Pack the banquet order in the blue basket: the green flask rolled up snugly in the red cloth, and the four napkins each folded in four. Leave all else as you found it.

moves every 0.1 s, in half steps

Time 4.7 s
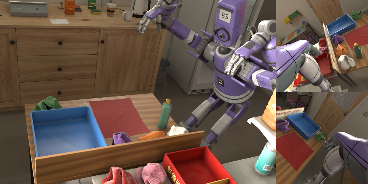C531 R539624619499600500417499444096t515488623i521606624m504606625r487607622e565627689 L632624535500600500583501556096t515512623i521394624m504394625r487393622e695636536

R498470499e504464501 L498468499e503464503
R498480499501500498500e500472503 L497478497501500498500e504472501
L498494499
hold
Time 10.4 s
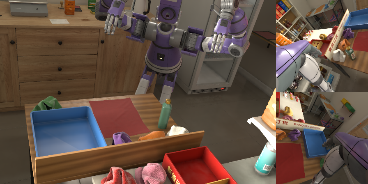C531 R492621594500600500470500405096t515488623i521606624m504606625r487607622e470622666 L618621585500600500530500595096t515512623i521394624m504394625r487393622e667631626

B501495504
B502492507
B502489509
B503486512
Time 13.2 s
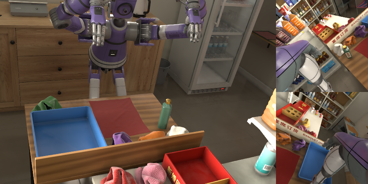C531 R476621555500600500522500403096t515488623i521606624m504606625r487607622e421622607 L588621612500600500478500597096t515512623i521394624m504394625r487393622e612631671

B507466529
B507468527
B506470526
B506472524
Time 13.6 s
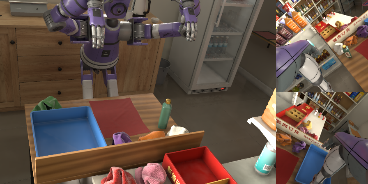C531 R475621549500600500530500404096t515488623i521606624m504606625r487607622e416622596 L583621614500600500470500595096t515512623i521394624m504394625r487393622e602631675

B505474522
B505477520
B504480517
B503483515
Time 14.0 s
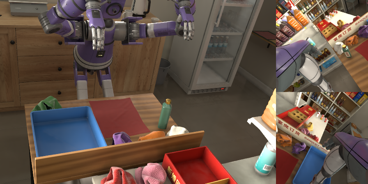C531 R475621545500600500535500406096t515488623i521606624m504606625r487607622e414622588 L579621615500600500465500594096t515512623i521394624m504394625r487393622e594631678

B502485512
B502488510
B502491507
B501494505
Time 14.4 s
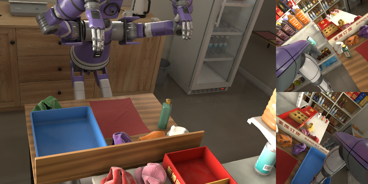C531 R475621543500600500537500407096t515488623i521606624m504606625r487607622e412622584 L577621616500600500462500593096t515512623i521394624m504394625r487393622e590631679

hold
hold
hold
hold
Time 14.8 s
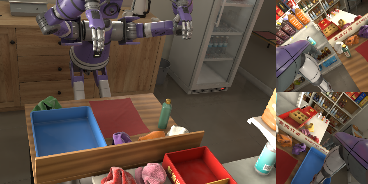C531 R475621543500600500538500407096t515488623i521606624m504606625r487607622e412622583 L577621616500600500462500593096t515512623i521394624m504394625r487393622e589631679

hold
hold
hold
R528522508502504491500t500501501i500499501m500498500r500498500
R555544516503510481500t500507501i500493501m500493500r500493500
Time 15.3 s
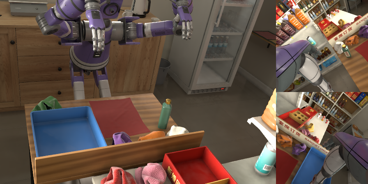C531 R477622543502600501537500407096t515488623i521605624m504606625r487606622e412623583 L577621616500600500462500593096t515512623i521394624m504394625r487393622e589631679

R569558518504512477500t500509501i500493501m500488500r500489500
R569556518504512477500t500508501i500493501m500495500r500495500
R568558516505510476500t500505500i500495500m500495500r500495500
R566558515505510476500t500510501i500494501m500498500
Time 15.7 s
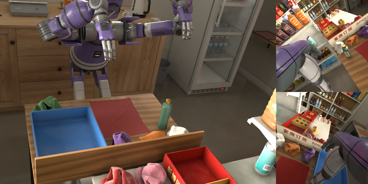C531 R490633546516599502529497404084t515498624i521597626m504597625r488597622e414630580 L577621616500600500462500593096t515512623i521394624m504394625r487393622e589631679

R565560514505512476500t500501500i500500499r500498500
R563560513504512477500i500500499
R562562511504512477500
R563564510504512477500
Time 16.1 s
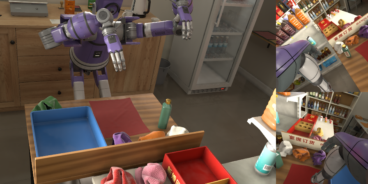C531 R506647550535594503520496402079t515500625i521594625m504595625r488595622e417639577 L577621616500600500462500593096t515512623i521394624m504394625r487393622e589631679

R562564508504510477500
R562564508503510476500i500500501
R560564507503512476500
R560566507505512476500
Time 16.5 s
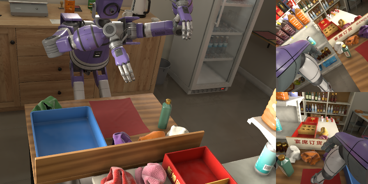C531 R519660551550587502511496401080t515500624i521594626m504595625r488595622e422649575 L577621616500600500462500593096t515512623i521394624m504394625r487393622e589631679

R559566506504512477500
R559570506504512477500
R557566504504512477500
R557566504504510477500
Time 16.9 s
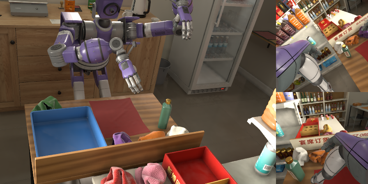C531 R532673552564577500502498400079t515500624i521594626m504595625r488595622e428660575 L577621616500600500462500593096t515512623i521394624m504394625r487393622e589631679

R556568503504510477500
R557572502501510477500
R554570499500508479500
R554572499499508480500
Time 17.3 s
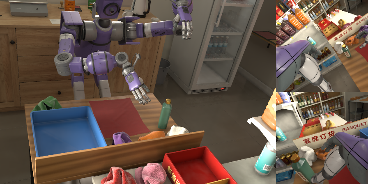C531 R544687552575566497496500400079t515500624i521594626m504595625r488595622e435672577 L577621616500600500462500593096t515512623i521394624m504394625r487393622e589631679

R554574496499508483500
R551570496499506483500e535536517
R532544496499504489500e520510507
hold
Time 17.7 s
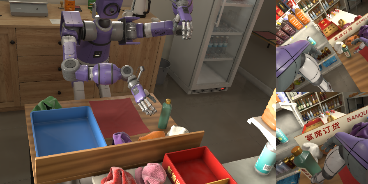C531 R554700552581558493492500400079t515500624i521594626m504595625r488595622e442679581 L577621616500600500462500593096t515512623i521394624m504394625r487393622e589631679

hold
hold
hold
R514510499t500502500i500499500m500497500r500497500e513492501
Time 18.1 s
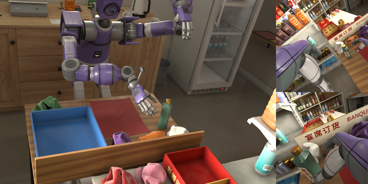C531 R554700551582557493491500400079t515500624i521594626m504595625r488595622e442679581 L577621616500600500462500593096t515512623i521394624m504394625r487393622e589631679

R528520498t500505500i500497500m500495500r500495500e527484502
R537524497m500495500r500495500e536482505
R535524496t500504500i500497500m500495500r500496500e534484506
R535524496t500503500i500497500m500497500e537488509
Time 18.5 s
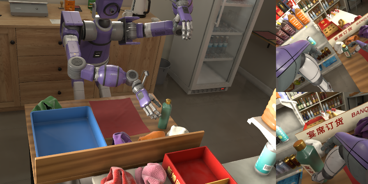C531 R561705551582557493491500400069t515505624i521590626m504588625r488589622e449676581 L577621616500600500462500593096t515512623i521394624m504394625r487393622e589631679

R535524496i500497500e538492512
R537526497t500503500i500499500m500499500r500499500e541494514
R534524498t500511500i500496500m500496500e538496514
R523514498t500501500i500501500m500499500
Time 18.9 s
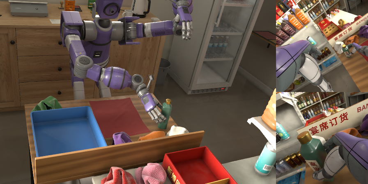C531 R569710550582557493491500400059t515512625i521587626m504585625r488588622e457675584 L577621616500600500462500593096t515512623i521394624m504394625r487393622e589631679

Rt500497500i500499500m500501500
hold
hold
Rt500502500m500497500r500497500
Rt500504500i500497500m500495500r500495500
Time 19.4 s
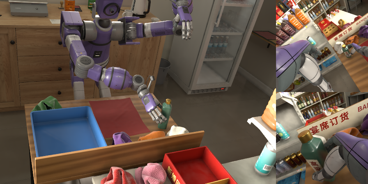C531 R569710550582557493491500400064t515507625i521587626m504586625r488587622e458675585 L577621616500600500462500593096t515512623i521394624m504394625r487393622e589631679

Rt500504500m500495500r500495500
Rt500504500i500496500m500495500r500495500
Rt500504500i500496500m500495500r500495500
Rt500504500i500496500m500495500r500495500
